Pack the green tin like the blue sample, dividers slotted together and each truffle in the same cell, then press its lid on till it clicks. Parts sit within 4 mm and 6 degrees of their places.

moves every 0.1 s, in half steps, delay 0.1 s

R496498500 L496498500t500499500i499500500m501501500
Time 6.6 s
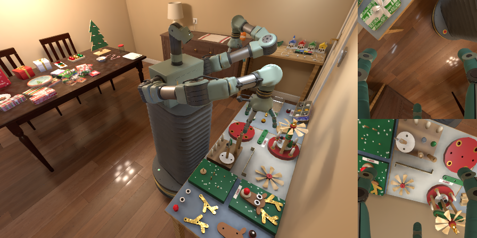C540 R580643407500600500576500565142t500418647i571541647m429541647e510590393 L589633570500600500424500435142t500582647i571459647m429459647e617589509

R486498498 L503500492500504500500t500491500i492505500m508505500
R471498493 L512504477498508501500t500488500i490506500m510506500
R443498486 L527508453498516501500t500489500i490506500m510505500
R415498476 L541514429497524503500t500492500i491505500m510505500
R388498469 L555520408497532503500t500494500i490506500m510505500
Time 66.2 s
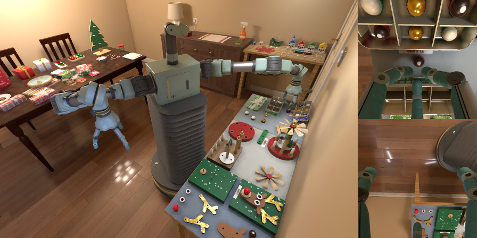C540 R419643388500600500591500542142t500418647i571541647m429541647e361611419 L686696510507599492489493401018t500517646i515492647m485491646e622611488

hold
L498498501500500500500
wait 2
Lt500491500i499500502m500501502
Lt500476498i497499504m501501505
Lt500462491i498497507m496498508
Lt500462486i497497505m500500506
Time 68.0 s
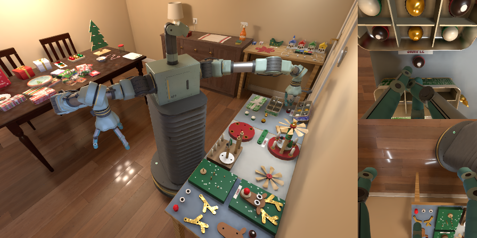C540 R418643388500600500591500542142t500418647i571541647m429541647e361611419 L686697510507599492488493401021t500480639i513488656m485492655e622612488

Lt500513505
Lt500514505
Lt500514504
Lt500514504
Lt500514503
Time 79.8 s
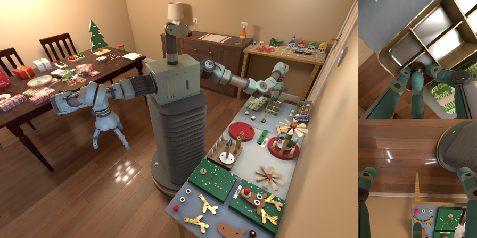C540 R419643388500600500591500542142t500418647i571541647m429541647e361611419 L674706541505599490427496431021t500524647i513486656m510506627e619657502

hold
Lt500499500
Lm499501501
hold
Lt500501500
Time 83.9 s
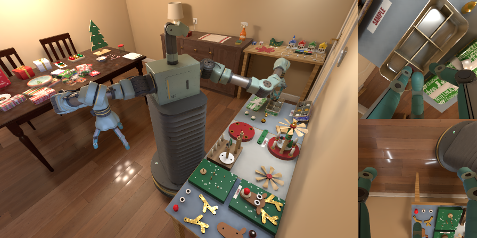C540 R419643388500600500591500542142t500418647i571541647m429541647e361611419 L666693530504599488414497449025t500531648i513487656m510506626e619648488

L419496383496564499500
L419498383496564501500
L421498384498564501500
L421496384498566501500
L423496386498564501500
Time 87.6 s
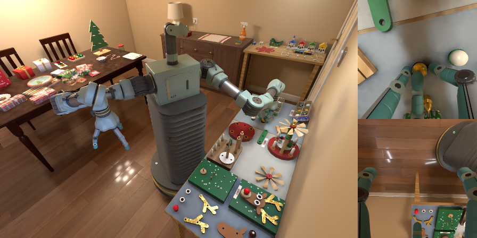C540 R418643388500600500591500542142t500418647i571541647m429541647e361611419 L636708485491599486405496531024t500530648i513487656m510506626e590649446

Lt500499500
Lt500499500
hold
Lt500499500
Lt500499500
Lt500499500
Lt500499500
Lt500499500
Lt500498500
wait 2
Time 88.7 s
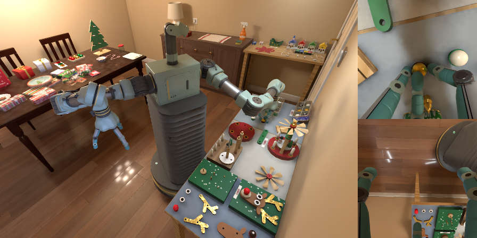C540 R418643388500600500591500542142t500418647i571541647m429541647e361611419 L636708485491599486405496531023t500528648i513487656m510506626e590649446

Lt500498500
hold
Lt500497499
Lt500497499
hold
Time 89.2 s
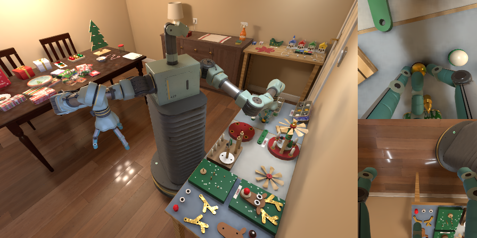C540 R418643388500600500591500542142t500418647i571541647m429541647e361611419 L636708485491599486405496531022t500526648i513486656m510506626e590649446

hold
Lt500498500
hold
hold
hold
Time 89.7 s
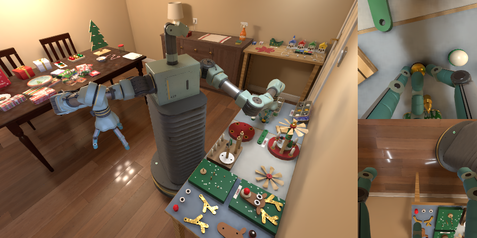C540 R418643388500600500591500542142t500418647i571541647m429541647e361611419 L636708485491599486405496531022t500525648i514486656m510506626e590649446

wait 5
L499494502
L499490502
L499478502
L503466505500502500500
L513446520500514500500
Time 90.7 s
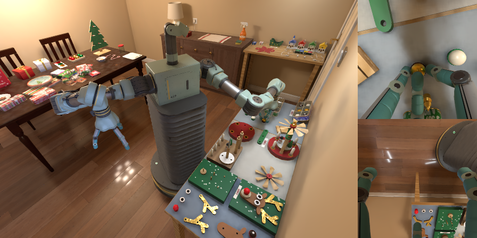C540 R418643388500600500591500542142t500418647i571541647m429541647e361611419 L636706485491599486405496532022t500525648i514486656m510506626e590648446

L529432539500528500500
L550436567500550500500
L568452588500566500500
L578470603500580500500
L583480609500584500500
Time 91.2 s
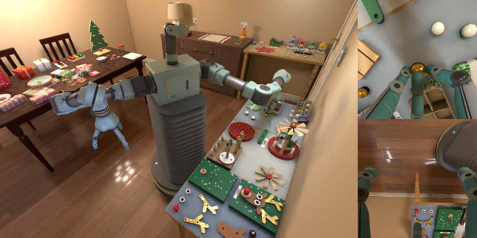C540 R418643388500600500591500542142t500418647i571541647m429541647e361611419 L644695496488599489418496557022t500525648i514486656m510506626e600635452

L584484611500586500500
L583484609501584498500
L578488603501580498500
L569494593501572498500
L549508567500552500500
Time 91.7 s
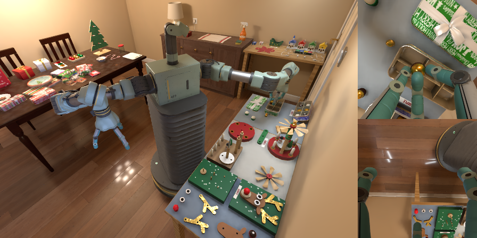C540 R418643388500600500591500542142t500418647i571541647m429541647e361611419 L661693518484599497463496593022t500525648i514486656m510506626e616628473

L529518541500532500500
L512518518
hold
L499502502501500498500
L498498499
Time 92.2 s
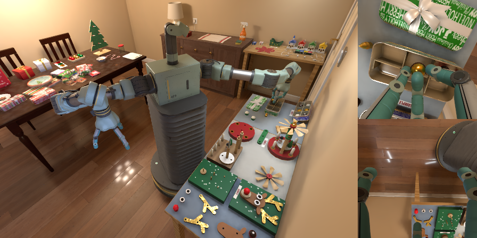C540 R419643388500600500591500542142t500418647i571541647m429541647e361611419 L666696525483599501481496598022t500525648i514486656m510506626e620629483

hold
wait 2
L498496501
L496496499
hold
hold
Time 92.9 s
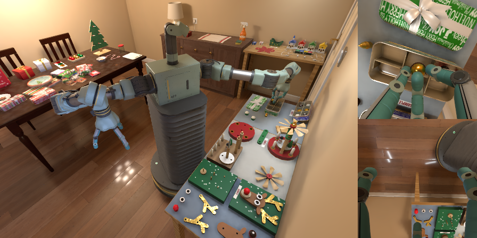C540 R418643388500600500591500542142t500418647i571541647m429541647e361611419 L666696525484599501481496598022t500525648i514486656m510506626e620629482

hold
hold
L500508500498496506500
L500522500497494510500
L499542502497492510500
L499554502
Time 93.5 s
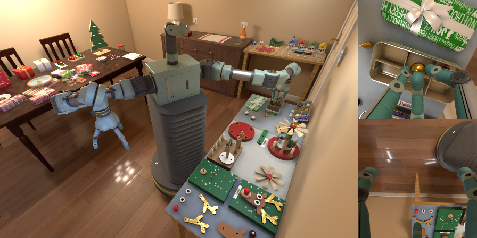C540 R418643388500600500591500542142t500418647i571541647m429541647e361611419 L666697524482598500480496598022t500525648i514486656m510506626e621630484

L499550502
L498538499
L498520501
hold
hold
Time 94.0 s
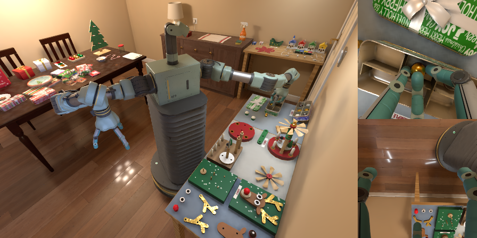C540 R419643388500600500591500542142t500418647i571541647m429541647e361611419 L666706524479598499478496597022t500525648i514486656m510506626e621636487

hold
Lt500501500i501500500
Li501500500
Li499500500
Lt500501500i501500500
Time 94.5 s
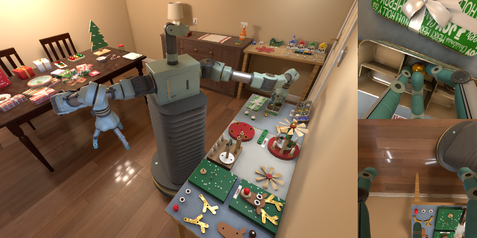C540 R418643388500600500591500542142t500418647i571541647m429541647e361611419 L666707524479598499478496597022t500526648i513486656m510506626e621637487

Lt500501500
Li501500500
Lt500501500
Lt500501500
hold
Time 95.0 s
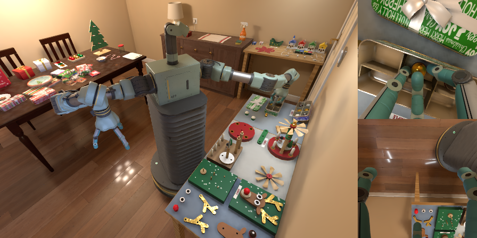C540 R418643388500600500591500542142t500418647i571541647m429541647e361611419 L666707524479598499478496597023t500527648i514486656m510506626e621637487

Lt500501500
hold
Lt500501500
hold
Lt500501500
Lt500501500
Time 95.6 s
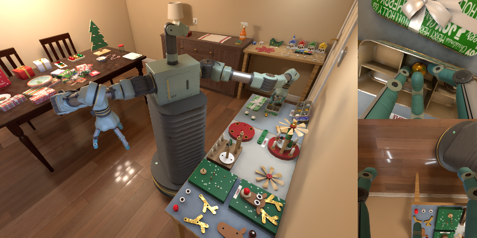C540 R418643388500600500591500542142t500418647i571541647m429541647e361611419 L666707524479598499478496597024t500529648i514486656m510506626e621637487

L498484501t500501500
L498466501t500501500
L498442499498502499500
L501426496498506499500
L502430478500526500500e498442477
L505448456501554498500
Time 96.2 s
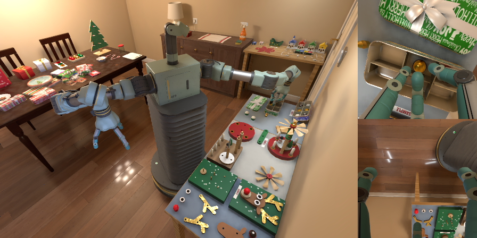C540 R419643388500600500591500542142t500418647i571541647m429541647e361611419 L666700524479598499478497598025t500530648i514486656m510506626e621632486

L507470436501576496500
L509486426499588496500
L510494424499590496500
L510496424499592496500
L509496426499590496500
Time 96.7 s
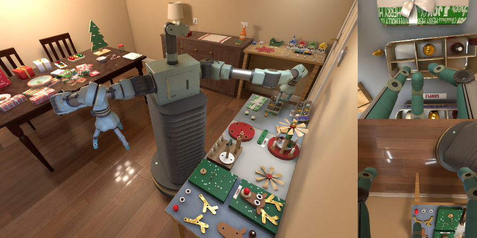C540 R418643388500600500591500542142t500418647i571541647m429541647e361611419 L668693512483598508526497597025t500530648i514486656m510506626e617624475

L509496426499590498500
L509496426497590497500
L507496425497592497500
L507496425497592497500
L509496426497590497500
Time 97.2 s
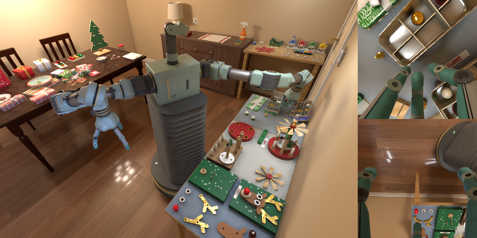C540 R418643388500600500591500542142t500418647i571541647m429541647e361611419 L670693497493599514578497562025t500530648i514486656m510506626e611620464

L509498426496590499500
L509498426496590499500e478472475
L509498426496592501500
L511496428494590500500
L510498430496586501500
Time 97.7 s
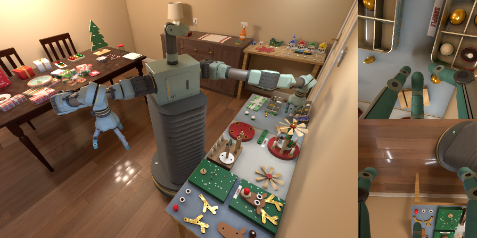C540 R418643388500600500591500542142t500418647i571541647m429541647e361611419 L673693482503599513600497503025t500530648i514486656m510506626e606615457

L509502436496580501500
L507512452498562499500
L504520470498540499500
L502520486
hold
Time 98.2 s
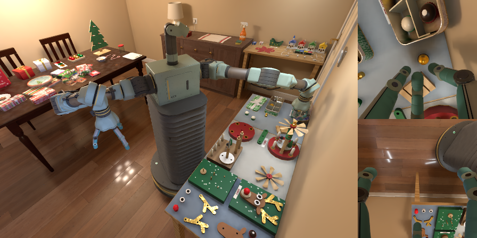C540 R418643388500600500591500542142t500418647i571541647m429541647e361611419 L675694469508599508588497453025t500530648i514486656m510506626e604612456

hold
L499500504
hold
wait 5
L504512501
L508528500
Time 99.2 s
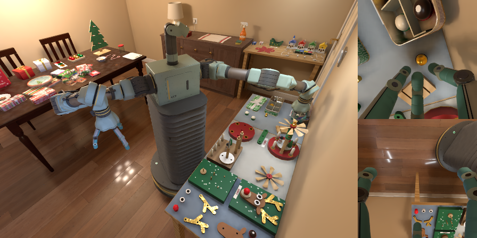C540 R418643388500600500591500542142t500418647i571541647m429541647e361611419 L675696469508599508587496451025t500530648i514486656m510506626e604614456

L509548498
L509556498
L504550499
L502536501
L499518502498500499500
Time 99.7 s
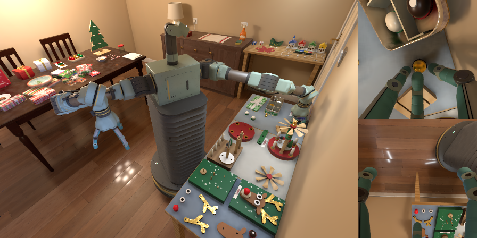C540 R418643388500600500591500542142t500418647i571541647m429541647e361611419 L677705468508599508587497451025t500530648i514486656m510506626e606621458

hold
L499500502
hold
hold
Lt500499500
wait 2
Lt500499500
Lt500499500
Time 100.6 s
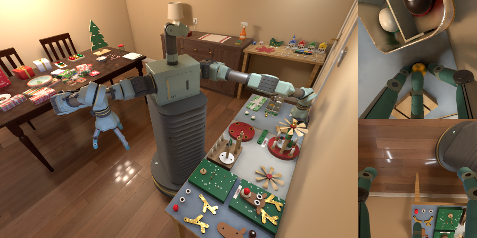C540 R418643388500600500591500542142t500418647i571541647m429541647e361611419 L677708468508599507587496451024t500528648i514486656m510506626e607623458

Lt500499500
Lt500499500
Lt500499500
Lt500499500
Lt500499500
Lt500498500
hold
Lt500498500
Lt500498500
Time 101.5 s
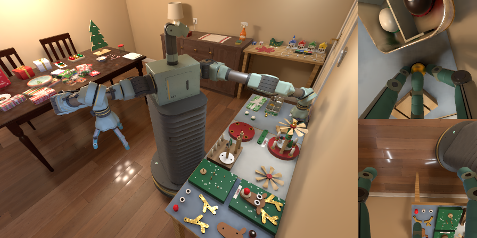C540 R418643388500600500591500542142t500418647i571541647m429541647e361611419 L677708468508599507587496451022t500526648i514486656m510506626e607623458

Lt500498500
Lt500497499
Lt500497499
Lt500497499
hold
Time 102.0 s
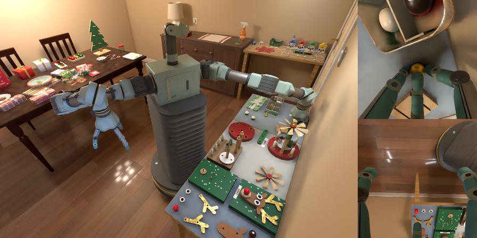C540 R418643388500600500591500542142t500418647i571541647m429541647e361611419 L677708468508599507587496451021t500523648i514485656m510506626e607623458

hold
Lt500498499
hold
hold
hold
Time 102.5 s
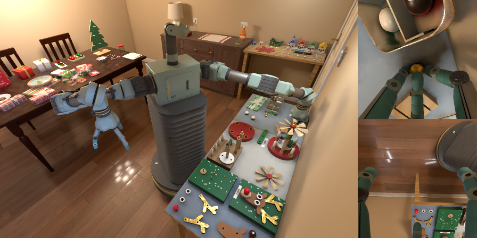C540 R418643388500600500591500542142t500418647i571541647m429541647e361611419 L677708468508599507587496451021t500522647i515484656m510506626e607623458

hold
hold
Lt500499501
hold
hold
Lt500497499
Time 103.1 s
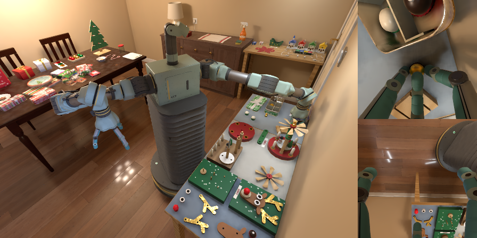C540 R418643388500600500591500542142t500418647i571541647m429541647e361611419 L677708468508599507587496451021t500522648i515484656m510506626e607623458

Lt500496499
hold
Lt500496499
hold
Lt500496499
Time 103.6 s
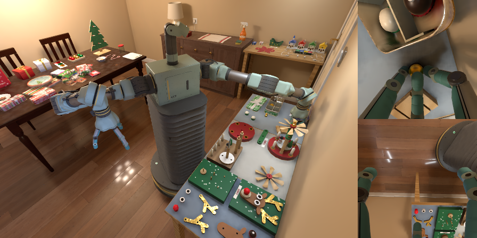C540 R418643388500600500591500542142t500418647i571541647m429541647e361611419 L677708468508599507587496451020t500520648i515483656m510506626e607623458

hold
hold
hold
L499496502
L499490502
L499478502
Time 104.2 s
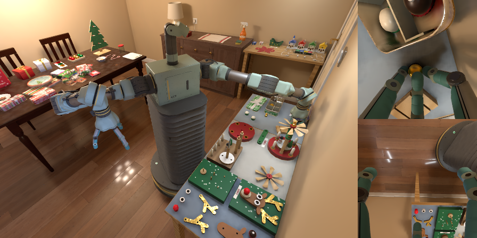C540 R418643388500600500591500542142t500418647i571541647m429541647e361611419 L677708468508599507587496451020t500519648i516483656m510506626e607623458

L499464504500498500500
L497444520500486500500
L494430540500470500500
L492434568500446500500
L492450591500428500500
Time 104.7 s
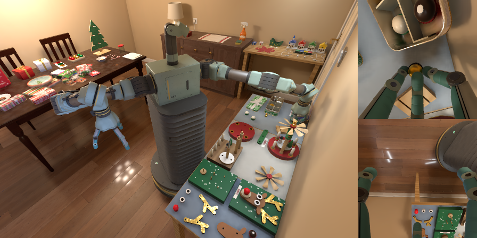C540 R418643388500600500591500542142t500418647i571541647m429541647e361611419 L677700470508599508590496456020t500518648i516482656m510506626e606618458

L492470608500416500500
L493480612500412500500
L491486613499412502500
L491488613499412502500
L491490613500412500500
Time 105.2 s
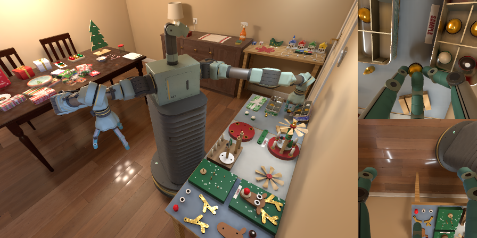C540 R418643388500600500591500542142t500418647i571541647m429541647e361611419 L675693491503599511599496510020t500518648i516482656m510506626e610615463

L491492611500412500500
L491494605500416500500
L491500595500426500500e531518554
L494510569500446500500e522518541
L495520542500468500500
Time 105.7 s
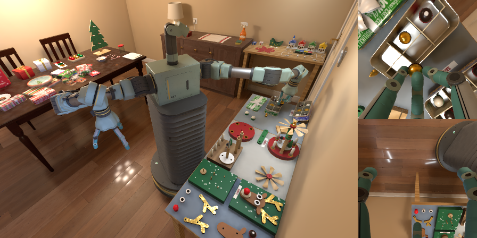C540 R418643388500600500591500542142t500418647i571541647m429541647e361611419 L673692512496599510576497565020t500518648i516482657m510506626e616618473

L497518518
hold
hold
hold
hold
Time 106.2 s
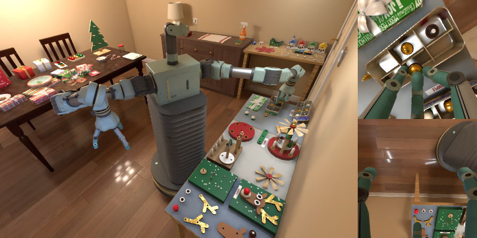C540 R418643388500600500591500542142t500418647i571541647m429541647e361611419 L673696517494599509566497575020t500518648i516482657m510506626e618621476

hold
hold
L499496498
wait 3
L498498501
hold
hold
L499498504500494500500
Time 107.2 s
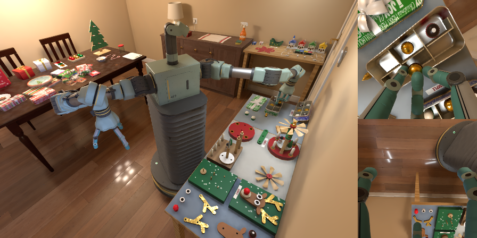C540 R418643388500600500591500542142t500418647i571541647m429541647e361611419 L673696517495599509566497575020t500518648i516482657m510506626e618621476

L500500506500490500500
L502512507500484500500
L504526507500484500500
L502542507500486500500
L501548504
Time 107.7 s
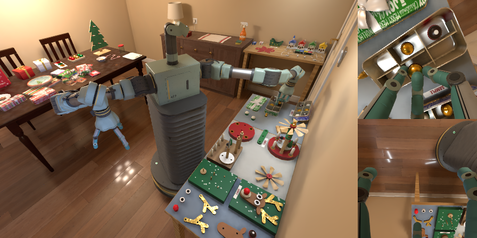C540 R418643388500600500591500542142t500418647i571541647m429541647e361611419 L673698518494599509560497580020t500518648i516482656m510506626e618623477

L499542504
L498532501
hold
hold
L498500501
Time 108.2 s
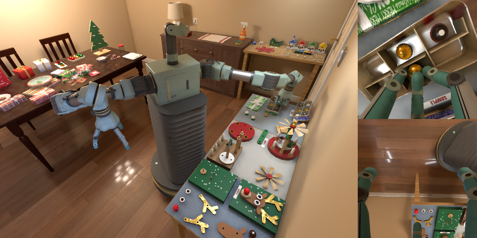C540 R418643388500600500591500542142t500418647i571541647m429541647e361611419 L673706518493599509558497581020t500518648i516482656m510506626e619629479

hold
hold
Lt500501500i499500500
Li499500500m501500500
Lt500501500i499500500
Lt500501500
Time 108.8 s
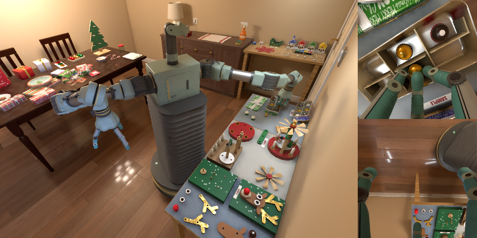C540 R418643388500600500591500542142t500418647i571541647m429541647e361611419 L673706518494599509558497581022t500520648i516482657m510506626e619629479

Lt500502500i500501500m500500501
hold
hold
Lt500501500m499500500
L500498500
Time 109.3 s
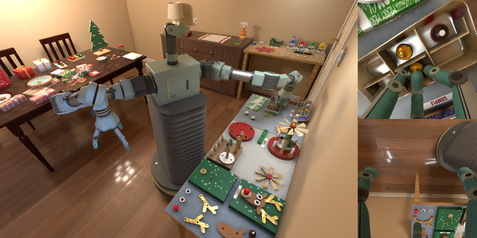C540 R418643388500600500591500542142t500418647i571541647m429541647e361611419 L673706518493599509558497581023t500522648i516482657m511506627e619629479

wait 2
Lm499500501
hold
Lm499499502
L499488502
L499472502
L494448498
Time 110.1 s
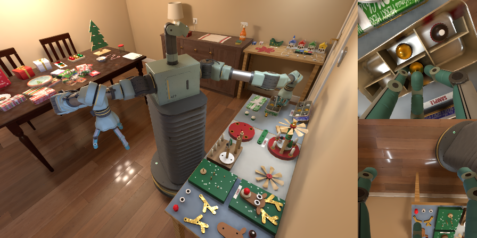C540 R418643388500600500591500542142t500418647i571541647m429541647e361611419 L673705518494599509558497581023t500522648i516482657m510506628e619629479

L487426494t500499499m500500499
L463426482502500501500
L427446464504500501500
L395472445506498502500
L379488435
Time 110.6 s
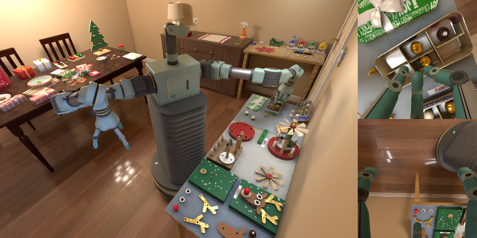C540 R418643389500600500591500542142t500418647i571541647m429541647e361611419 L667694515493599509558496581022t500521647i516482657m510506627e616621472

L373494433506498502500e411482383
L371498433506498502500e406484392
L371498433
L370498435506498502500
L374498436
